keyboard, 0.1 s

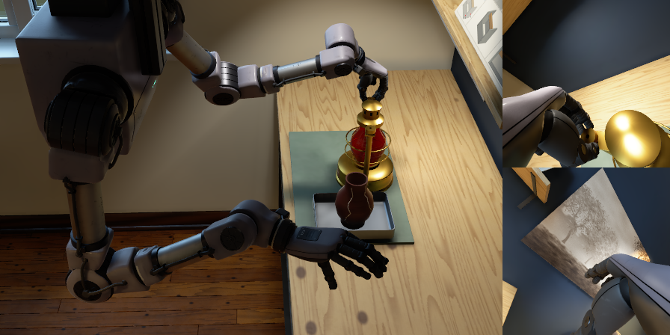R 173 928 851, 62 72 -32, 70 -69 -20, 96, tips 15 -12 123, 26 105 124, 5 106 125, -16 106 122, -40 102 103. L 306 999 1556, 0 100 0, -89 0 -45, 20, tips 16 -29 124, 22 -64 125, 5 -64 125, -11 -40 61, -27 -38 56. Base. Camera 1230, -1 62 78, 100 2 0

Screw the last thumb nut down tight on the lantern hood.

L> a1 s1 e12 x15
